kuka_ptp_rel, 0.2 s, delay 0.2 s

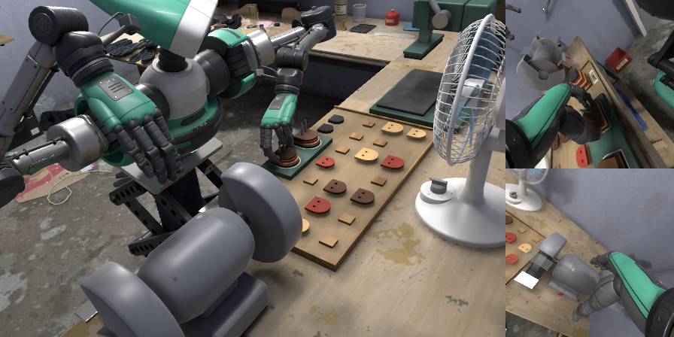R joints 144 78 -77 109 -84 105 -149, 420 -347 290, -1 0 -100, 100 0 -1, 96, tips 15 -12 123, 21 106 124, 4 106 125, -13 107 122, -28 104 102. L joints 122 66 -94 140 104 -52 -19, 364 56 57, 23 -3 -97, 0 100 -3, 51, tips 15 -11 124, 24 -77 125, 7 -78 125, -10 -42 56, -22 -42 51. Torso joints 155. Base. Camera 919 -663 637, -56 61 -57, 78 62 -11

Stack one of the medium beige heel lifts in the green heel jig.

R: PTP_REL {A1 -0.03, A2 -0.07, A3 -0.03, A4 -0.03, A5 -0.03, A6 -0.02, A7 0.02}
L: PTP_REL {A1 -0.72, A2 2.08, A3 1.54, A4 -3.94, A5 4.80, A6 -2.82, A7 -6.69}
L: GRIP(68.9)
L: SET_index({index_x 0.0, index_y -0.9, index_z 0.0})
L: SET_middle({middle_x 0.0, middle_y -1.0, middle_z 0.0})
L: SET_ring({ring_x 0.0, ring_y 3.0, ring_z 1.4})
L: SET_little({little_x 1.0, little_y 1.2, little_z 3.4})
